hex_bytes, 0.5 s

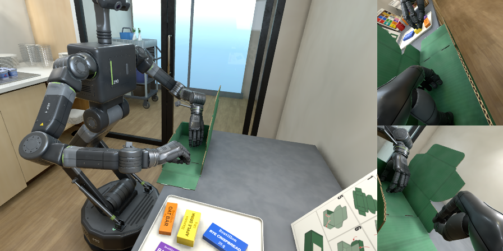R -1 469 673, 53 76 37, 62 -65 44, 0, tips 14 40 124, 22 49 125, 5 49 125, -13 51 122, -28 53 109. L 45 539 940, 0 100 -2, 4 2 100, 62, tips 15 -8 125, 21 -84 126, 4 -84 125, -12 -85 122, -28 -87 109. Base. Camera 557, 2 43 90, 100 -5 0

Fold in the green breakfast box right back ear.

58E9B7BB27A480C7EEFF78008008008008008008008008008008008008008008007FD7FF8188008008006BD8057BD7FB80181E7FF80180E7FD800800800800800800800800800
